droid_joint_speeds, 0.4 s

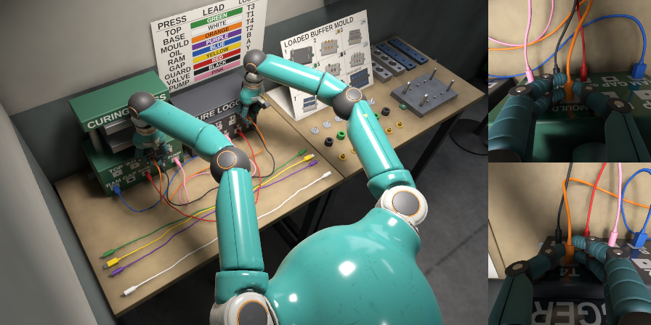R joints 125 51 -83 57 101 -93 -62, 661 -189 101, 1 1 -100, -10 99 1, 6, tips 0 -13 144, 12 9 146, -12 10 146. L joints 144 -2 125 58 70 88 62, 658 168 104, 2 0 -100, 11 99 0, 5, tips 0 11 145, 12 -11 146, -12 -12 146. Torso joints 342. Base. Camera -78 385 1025, 50 -38 -78, -56 -83 5

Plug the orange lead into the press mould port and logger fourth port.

[0.00, 0.08, 0.01, 0.17, 0.00, 0.01, 0.09, 1.00, 0.000, 0.000, 0.000, 0.000, 0.000, 0.000, 0.000, 0.000, 0.000, 0.05, -0.06, 0.00, 0.16, 0.01, -0.02, -0.08, 1.00, 0.000, 0.000, 0.000, 0.000, 0.000, 0.000, 0.000, 0.000, 0.000, 0.000, 0.002, 0.000, 0.000]
